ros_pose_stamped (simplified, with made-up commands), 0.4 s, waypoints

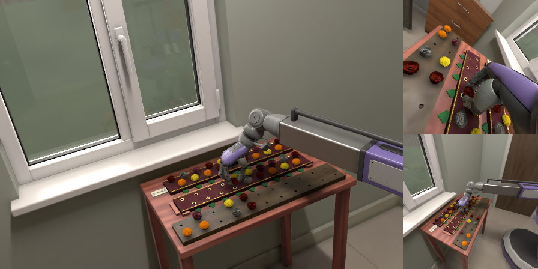R 659 480 48, 0 0 -100, 2 100 0, 19, tips 15 30 121, 23 65 123, 6 65 123, -8 29 65, -17 31 57. Camera -427 711 804, 88 -11 -46, -19 -97 -12
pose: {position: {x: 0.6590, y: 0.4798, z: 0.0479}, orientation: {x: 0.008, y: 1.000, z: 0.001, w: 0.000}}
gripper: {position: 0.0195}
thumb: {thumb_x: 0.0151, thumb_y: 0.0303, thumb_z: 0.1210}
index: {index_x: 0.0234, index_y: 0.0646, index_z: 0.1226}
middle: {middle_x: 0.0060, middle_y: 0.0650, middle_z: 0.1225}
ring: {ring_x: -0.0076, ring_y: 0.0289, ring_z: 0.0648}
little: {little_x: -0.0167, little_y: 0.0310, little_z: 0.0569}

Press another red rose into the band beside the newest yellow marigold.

pose: {position: {x: 0.6598, y: 0.4789, z: 0.0412}, orientation: {x: 0.008, y: 1.000, z: 0.001, w: 0.000}}
gripper: {position: 0.0045}
thumb: {thumb_x: 0.0171, thumb_y: 0.0547, thumb_z: 0.1115}
index: {index_x: 0.0215, index_y: 0.0518, index_z: 0.1186}
middle: {middle_x: 0.0054, middle_y: 0.0509, middle_z: 0.1167}
ring: {ring_x: -0.0079, ring_y: 0.0291, ring_z: 0.0634}
little: {little_x: -0.0161, little_y: 0.0310, little_z: 0.0577}
